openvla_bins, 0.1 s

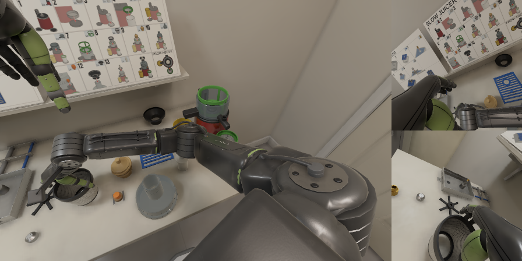R -397 181 511, 0 69 72, -99 -9 9, 96, tips 3 -10 121, 21 118 117, 2 109 122, -16 106 119, -29 114 95. L -242 -71 275, 0 70 72, 64 55 -53, 96, tips 15 12 123, 21 -106 124, 4 -106 125, -13 -107 122, -28 -104 102. Base. Head -40 46. Camera 603, 0 -70 -72

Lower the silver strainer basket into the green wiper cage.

128 126 126 128 128 128 250 128 128 128 128 128 128 128 128 128 128 128 128 128 128 128 128 128 128 128 128 128 255 128 128 128 128 128 128 128 128 128 128 128 128 128 128 128 128 128 128 128 128
